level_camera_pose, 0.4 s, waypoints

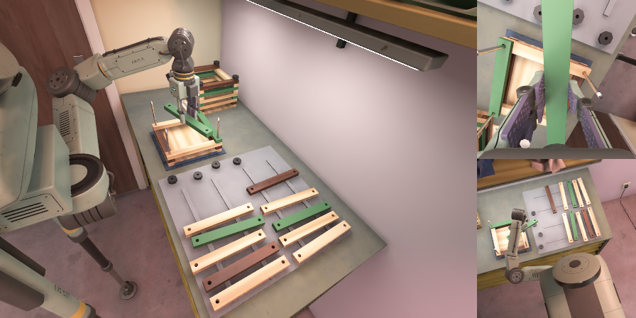R -142 458 679, 0 100 0, -66 0 -75, 29. Base. Camera 674, 7 69 72, 100 -10 0
R465614420500600500434500425029 B500500500

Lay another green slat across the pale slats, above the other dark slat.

R434617433500600500413500451019
